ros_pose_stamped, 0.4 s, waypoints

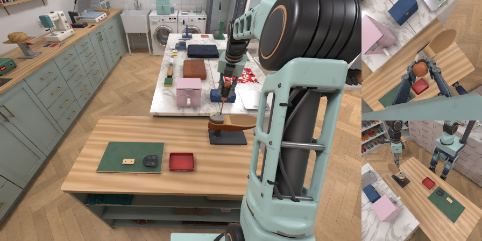R 634 -64 346, 23 -7 -97, -42 -91 -3, 31. Base. Camera 2 136 765, 72 1 -69, 2 -100 0
pose: {position: {x: 0.6340, y: -0.0644, z: 0.3464}, orientation: {x: 0.970, y: -0.213, z: 0.120, w: 0.011}}
gripper: {position: 0.0311}
base: {forward: 0.0000, left: 0.0000, turn_left: 0.000}

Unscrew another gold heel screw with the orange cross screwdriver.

pose: {position: {x: 0.6380, y: -0.0603, z: 0.3464}, orientation: {x: 0.763, y: -0.638, z: 0.098, w: 0.043}}
gripper: {position: 0.0000}
base: {forward: 0.0006, left: 0.0010, turn_left: 0.000}
